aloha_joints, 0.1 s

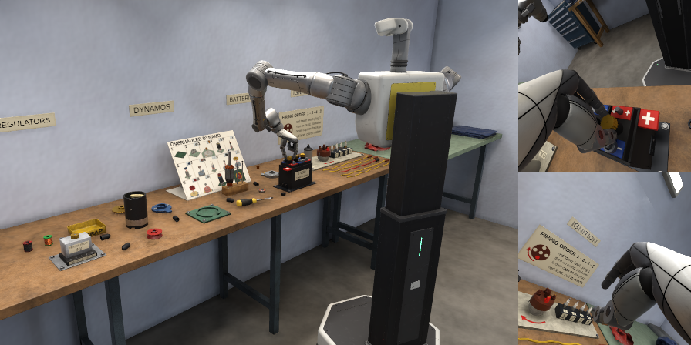R joints 74 73 -123 130 -33 -85 133, 586 -276 1092, 70 -5 -72, 71 -5 70, 18, tips 15 26 134, 16 75 135, 7 46 79, -11 43 71. L joints 90 52 -132 83 -11 50 51, 570 203 966, 1 -1 -100, 49 87 -1, 9, tips 16 -33 134, 17 -68 135, 7 -49 68, -11 -47 60. Torso joints 846. Base. Camera -1278 1157 1538, 88 -37 -30, -39 -92 1
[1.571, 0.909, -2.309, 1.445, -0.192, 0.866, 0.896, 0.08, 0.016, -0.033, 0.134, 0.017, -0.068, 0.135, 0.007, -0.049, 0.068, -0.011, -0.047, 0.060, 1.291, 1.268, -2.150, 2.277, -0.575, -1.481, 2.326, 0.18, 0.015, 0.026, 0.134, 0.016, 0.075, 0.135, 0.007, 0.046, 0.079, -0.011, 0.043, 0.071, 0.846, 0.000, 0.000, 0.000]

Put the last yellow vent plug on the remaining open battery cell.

[1.532, 0.787, -2.202, 1.232, -0.465, 1.226, 0.681, 0.00, 0.017, -0.054, 0.127, 0.020, -0.047, 0.127, 0.007, -0.048, 0.068, -0.011, -0.046, 0.061, 1.291, 1.270, -2.151, 2.278, -0.575, -1.480, 2.326, 0.17, 0.015, 0.027, 0.134, 0.016, 0.075, 0.135, 0.007, 0.047, 0.080, -0.011, 0.043, 0.071, 0.845, 0.000, 0.000, 0.000]
